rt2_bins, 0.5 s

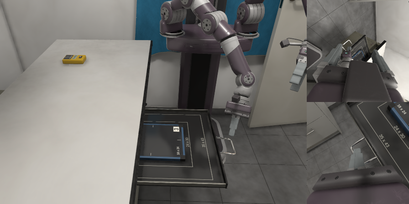R 558 50 746, 56 -23 -79, -36 -93 2, 0. L 545 240 970, 51 -38 -77, 62 -46 64, 93. Camera 1338 -237 1418, -83 -3 -56, -4 100 0

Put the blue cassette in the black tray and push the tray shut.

0 130 166 78 129 127 129 254 127 131 129 128 127 129 2
